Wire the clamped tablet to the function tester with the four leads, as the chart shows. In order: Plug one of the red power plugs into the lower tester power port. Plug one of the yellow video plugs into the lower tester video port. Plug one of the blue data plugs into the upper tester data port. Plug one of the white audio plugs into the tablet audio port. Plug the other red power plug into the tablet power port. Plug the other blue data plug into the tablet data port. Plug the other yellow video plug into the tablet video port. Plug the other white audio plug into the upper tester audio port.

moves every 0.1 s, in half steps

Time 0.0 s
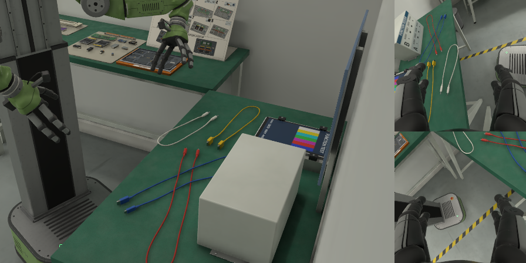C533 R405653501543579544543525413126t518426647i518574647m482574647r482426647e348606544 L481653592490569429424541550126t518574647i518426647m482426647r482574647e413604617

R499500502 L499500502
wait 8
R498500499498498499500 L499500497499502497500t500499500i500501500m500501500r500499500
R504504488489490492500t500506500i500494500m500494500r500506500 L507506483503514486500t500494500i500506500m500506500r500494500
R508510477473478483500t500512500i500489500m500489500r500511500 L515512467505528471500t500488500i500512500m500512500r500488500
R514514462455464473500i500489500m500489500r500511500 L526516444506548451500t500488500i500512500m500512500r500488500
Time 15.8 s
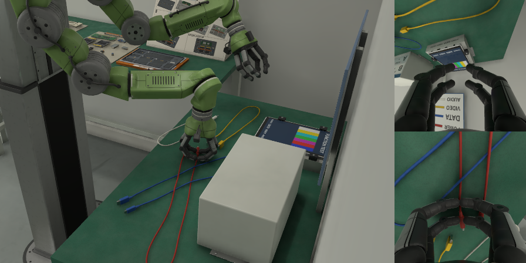C533 R506693513495600501401495513000t518492631i518506632m482512630r482492630e432621506 L555648571546574452572500569020t518518647i518482647m482482647r482518647e451619595

R497460496500504500500t500522482i500469471m500471477r500529475
R493450480500518500500
R487444461501534498500
R481456442501550498500
R477470429500562500500
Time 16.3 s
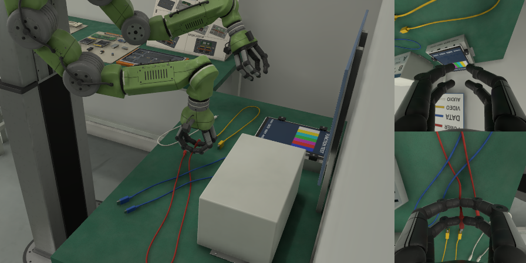C533 R503680503497600502409497542000t518493631i518506631m482512629r482492630e428621503 L555648571546574452572500569020t518518647i518482647m482482647r482518647e451619595

R476478423500566500500
R477480424501566498500
R477484424500566500500
R476488423498566499500
R475494420498566499500e486506483
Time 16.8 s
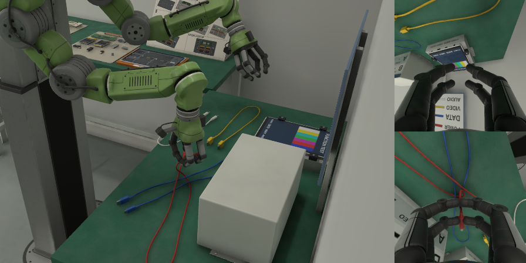C533 R497676482501600503453497588000t518493631i518506631m482512629r482492630e422621498 L555648571546574452572500569020t518518647i518482647m482482647r482518647e451619595

R476500419498566499500e490506481
R475510416498566499500e492502482
R475516411498566499500e494500481
R473524411497566501500e498502478
R474524413496564500500
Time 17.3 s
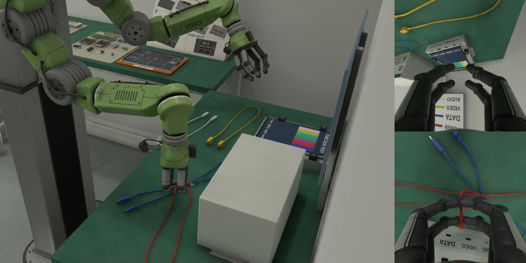C533 R491680460502600502508498600000t518493631i518506631m482512629r482492630e420622492 L555648571546574452572500569020t518518647i518482647m482482647r482518647e451620595

R479522421496556500500
R486520433498546499500
R502518451498530499500
R520516468498516499500
R530514478
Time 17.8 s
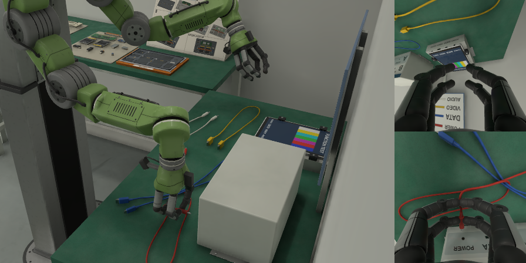C533 R492686443503600500545499589000t518493631i518506631m482512629r482492630e424621486 L555648571546574452572500569020t518518647i518482647m482482647r482518647e451620595

R531510485
R518504492
R504500500498500499500
hold
R497496501
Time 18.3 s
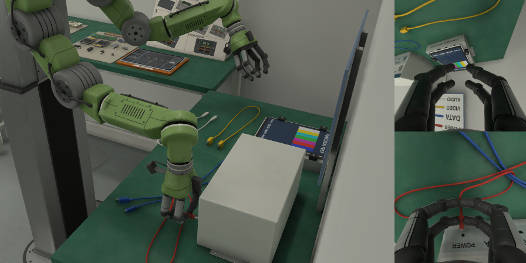C533 R495687442503600499545499589000t518494631i518506631m482512629r482492630e428619484 L555648571546574452572500569020t518518647i518482647m482482647r482518647e451620595

hold
hold
hold
R506496497501496503500
R512492495500494504500
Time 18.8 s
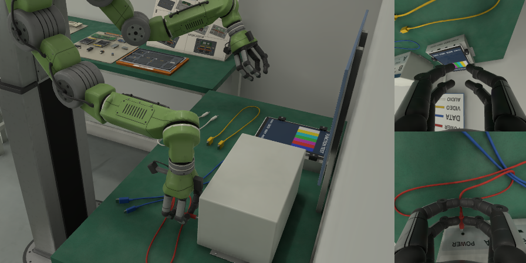C533 R497687441502600500543500590000t518494631i518506631m482512629r482492630e430619483 L555648571546574452572500569020t518518647i518482647m482482647r482518647e451620595

R512494495
R509500496
R506504497
R506504497500500500500
R506500497
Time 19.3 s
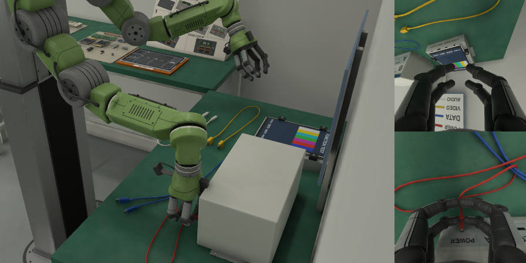C533 R499687440500600499542500591000t518494631i518506631m482512629r482493630e433617481 L555648571546574452572500569020t518518647i518482647m482482647r482518647e451620595

R506494497
R506494497
hold
hold
R507496495
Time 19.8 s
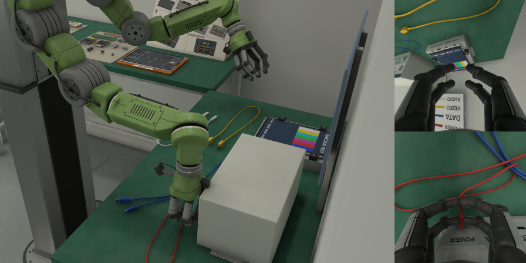C533 R500687440500600500542500591000t518494631i518506631m482512629r482493630e434616481 L555648571546574452572500569020t518518647i518482647m482482647r482518647e451620595

R510494494
R513494493
R515494492
R515494492
R516494491
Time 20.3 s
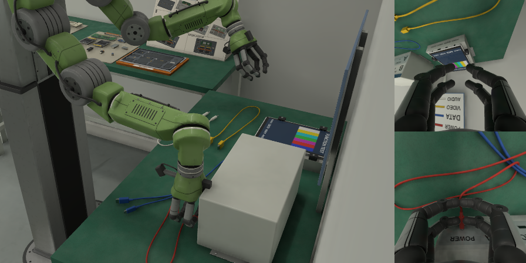C533 R500688439500600500542500591000t518494631i518506631m482512629r482493630e436615480 L554647571546574452572500569020t518518647i518482647m482482647r482518647e451620595

hold
R515492492
hold
Ri500469471
R509494496
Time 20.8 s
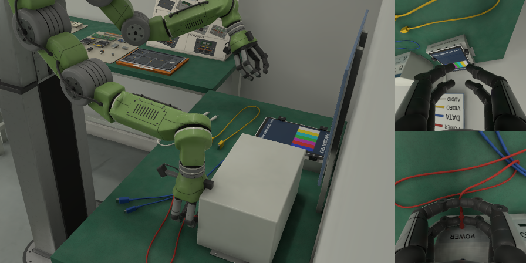C533 R501687439500600499542500591000t518494631i518506631m482512629r482493630e436615479 L555648571546574452572500569020t518518647i518482647m482482647r482518647e451620595

R504494497
R499494502
R495494502
R492496502
R491496504
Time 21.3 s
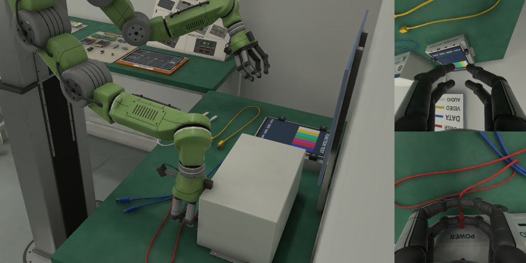C533 R501687439501600499542500591000t518494631i518506631m482512629r482493630e435616480 L555648571546574452572500569020t518518647i518482647m482482647r482518647e451620595

hold
Rt500521482
hold
hold
R496496503t500518484i500471475m500474480r500526479
R497496501t500508492i500485488m500485491r500513490
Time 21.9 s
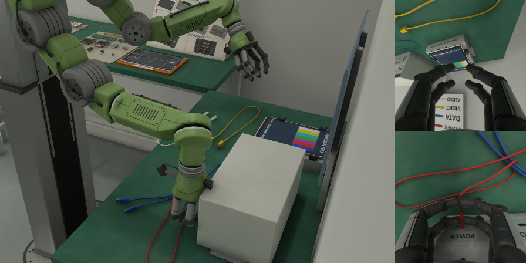C533 R501687439500600500543500591000t518494631i518506631m482512630r482493630e435616480 L555648571546574452572500569020t518518647i518482647m482482647r482518647e451620595

R497496501t500494498i500504497m500500499r500497499
Rt500490499i500511499m500505501r500490501
Rt500489500i500513500m500506501r500489501
Rm500507501r500490501
Rt500498500i500504500m500503500r500496500
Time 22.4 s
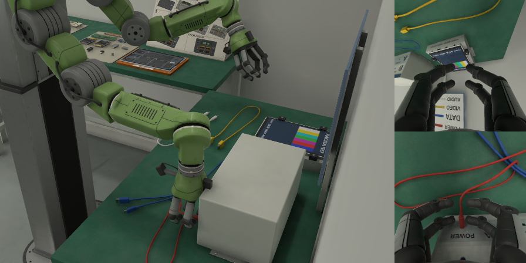C533 R501687439501600499542500591020t518482630i518518631m482518631r482482631e435616480 L555648571546574452572500569020t518518647i518482647m482482647r482518647e451620595

Rr500500499
R497494501t500501500i500499500m500499500r500502500 L496500498502502501500
R494468503 L484504487506514506500
R487438507 L471508470511528508500
R482408508 L458514452518542512500
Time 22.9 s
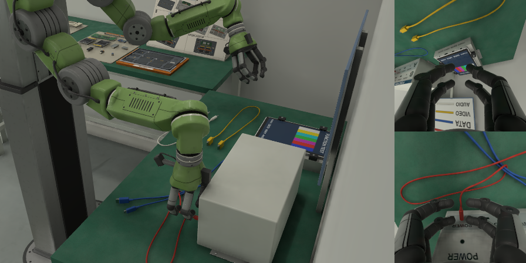C533 R500680440501600499542501591019t518483630i518517631m482517631r482483631e433616481 L551649567538578451579500561020t518518647i518482647m482482647r482518647e453619594

R477392508499498497500t500499500i500501500m500501500r500499500 L450518441525554516500
R476396498493490483500 L445520434529560513500
R476414489489480467500 L444522431531560510500
R478436481486470454500 L442524430532560508500
R480456473486468447500 L442528430534560505500
